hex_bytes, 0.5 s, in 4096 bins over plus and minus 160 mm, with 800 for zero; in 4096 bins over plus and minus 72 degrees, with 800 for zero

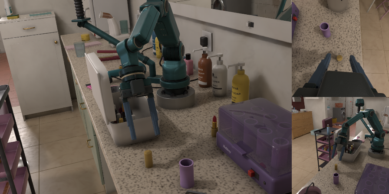R -36 387 704, 14 85 -51, -96 0 -26, 51. Camera 484, -3 38 93, 100 9 0

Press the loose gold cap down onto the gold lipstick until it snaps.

6EC805A53801801805865
